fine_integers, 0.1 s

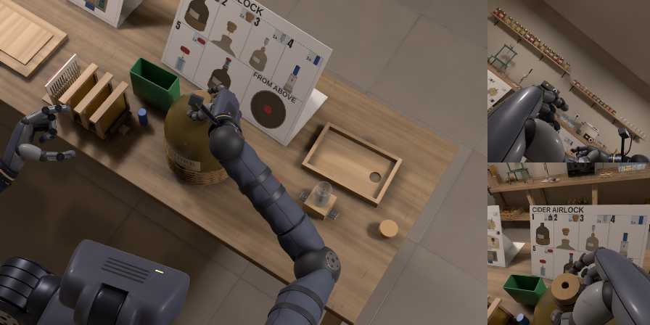R 633 122 258, 16 68 -71, 97 -24 -1, 36, tips 16 15 124, 15 88 125, 6 43 70, -10 41 60, -22 39 55. L 402 313 380, 48 -88 5, -78 -45 -42, 51, tips 15 -1 124, 15 -92 126, 6 -43 75, -10 -40 67, -21 -39 60. Camera -157 -252 1709, 42 14 -89, 37 -93 3
63278,12203,25833,-20001,-15628,-8148,3604,1565,1461,12398,1494,8830,12496,608,4300,6990,-1004,4087,6031,-2153,3903,5473,40181,31261,37973,13872,-13017,18987,5149,1537,-127,12432,1521,-9228,12552,601,-4324,7466,-971,-4012,6655,-2128,-3905,5999

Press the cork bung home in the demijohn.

63563,12132,25931,-19994,-15628,-8159,3515,1479,1303,12441,1495,8252,12497,609,4358,7267,-988,4144,6357,-2119,3932,5594,40180,31239,37978,13874,-13021,18981,5108,1529,-115,12429,1534,-9183,12521,603,-4326,7478,-973,-4012,6662,-2109,-3906,6009
